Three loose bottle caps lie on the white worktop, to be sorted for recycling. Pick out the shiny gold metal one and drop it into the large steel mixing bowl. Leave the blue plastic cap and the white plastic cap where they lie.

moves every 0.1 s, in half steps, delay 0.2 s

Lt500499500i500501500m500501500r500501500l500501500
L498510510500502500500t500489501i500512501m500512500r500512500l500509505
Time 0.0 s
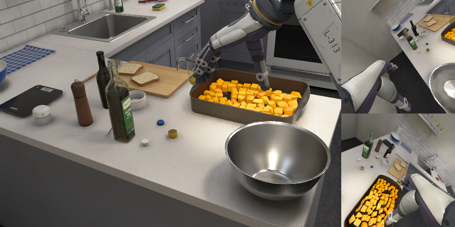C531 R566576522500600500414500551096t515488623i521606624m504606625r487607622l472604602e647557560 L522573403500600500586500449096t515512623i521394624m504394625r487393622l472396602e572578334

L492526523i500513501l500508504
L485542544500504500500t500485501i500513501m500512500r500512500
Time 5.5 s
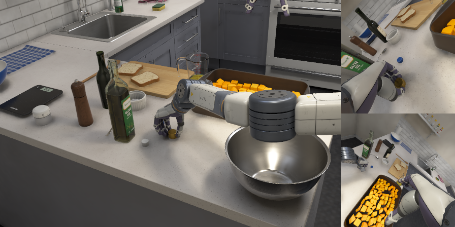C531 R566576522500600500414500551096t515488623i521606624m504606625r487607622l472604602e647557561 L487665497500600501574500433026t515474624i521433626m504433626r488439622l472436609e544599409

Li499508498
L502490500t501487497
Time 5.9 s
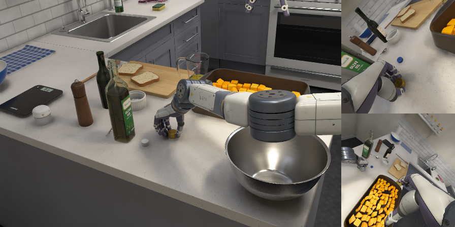C531 R566576522500600500414500551096t515488623i521606624m504606625r487607622l472604602e647557561 L487666497500600501574500433025t515474624i521433625m504434625r488439622l472436609e544599409

L519430480500510500500
L535416468500516500500t501486497i499509498
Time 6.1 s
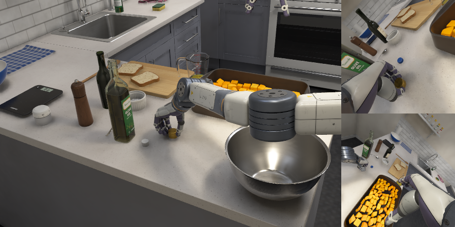C531 R566576522500600500414500551096t515488623i521606624m504606625r487607622l472604602e647557561 L488663497500600500574500433025t515474624i521433625m504434625r488439622l472437609e544598408

L549410454500522500500
L560416443500524500500t501484496i500510497m500505499e504454408
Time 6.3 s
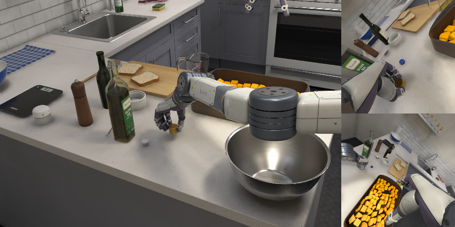C531 R566576522500600500414500551096t515488623i521606624m504606625r487607622l472604602e647557561 L489657495500600500572500431025t515474624i521433625m504434625r488439622l472437609e543595405

L567422436500526500500t501485496
L573432432499526498500
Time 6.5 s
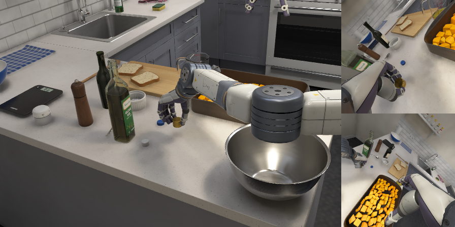C531 R566576522500600500414500551096t515488623i521606624m504606625r487607622l472604602e647557561 L494648491500600500567501426025t515473624i521433626m504433625r488439622l472437609e543590397

L578438429499524498500i499510497m501505498
L581448425499524498500
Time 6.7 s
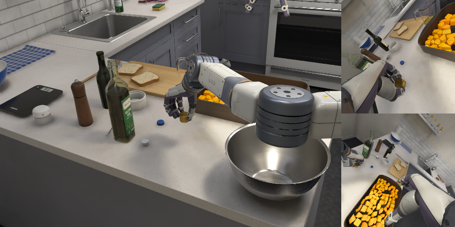C531 R566577522500600500414500551096t515488623i521606624m504606625r487607622l472604602e647558560 L500641485499600501560501420025t515473624i521433625m504433625r488439622l472437609e543586388

L583454422500526500500e530486404
L584464418500526498500
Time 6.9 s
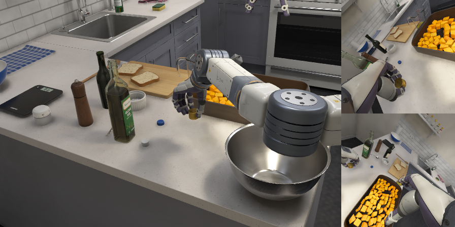C531 R566576522500600500414500551096t515488623i521606624m504606625r487607622l472604602e647558560 L507634478499600500554501416025t515473624i522433625m504434625r488439622l472437609e545584378

L586474419499524498500
L589486417499524498500
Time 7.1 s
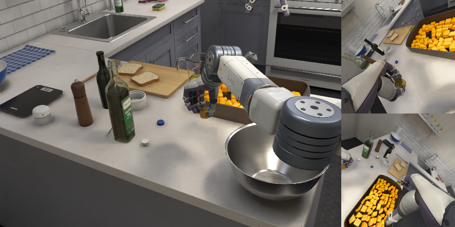C531 R566576522500600500414500551096t515488623i521606624m504606625r487607622l472604602e647558560 L515630470499600500546501411025t515473624i521433625m504434625r488439622l472437609e548583369

L589494417499526498500
L587508417499526498500
